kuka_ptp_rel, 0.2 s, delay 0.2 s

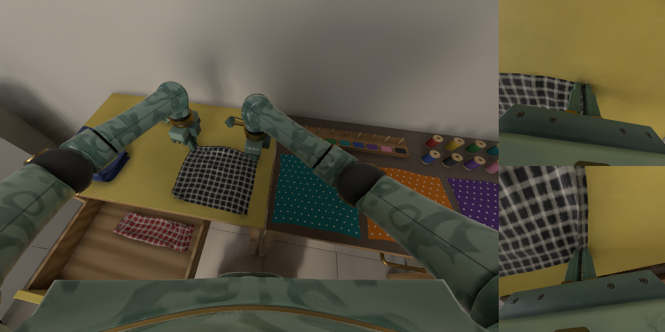R joints 57 2 -55 68 79 -120 13, 527 -20 773, 1 0 -100, 98 -21 1, 4. L joints 64 25 -61 68 91 -107 142, 577 203 773, 0 0 -100, 96 -29 0, 6. Torso joints 284. Base. Head 0 58. Camera 156 0 1305, 53 0 -85, 0 -100 0

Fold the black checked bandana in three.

R: PTP_REL {A1 -0.13, A2 0.10, A3 -0.01, A4 0.28, A5 -0.02, A6 0.03, A7 0.08}
R: GRIP(0.6)
L: PTP_REL {A1 -0.07, A2 0.12, A3 -0.22, A4 0.52, A5 -0.33, A6 -0.10, A7 0.52}
L: GRIP(1.4)
